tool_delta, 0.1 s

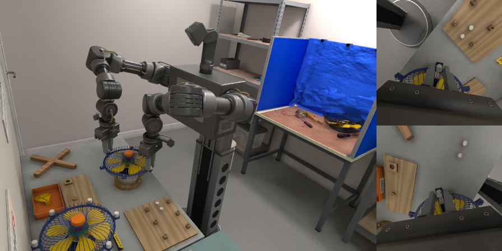R -306 630 1006, 0 100 0, 44 0 90, 21. L -96 631 904, 0 100 0, -43 0 -90, 21. Base. Camera 768, 5 42 91, 99 -11 0

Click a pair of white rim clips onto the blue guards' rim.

R500501497500500500500 L500499497500500500508 B500500500
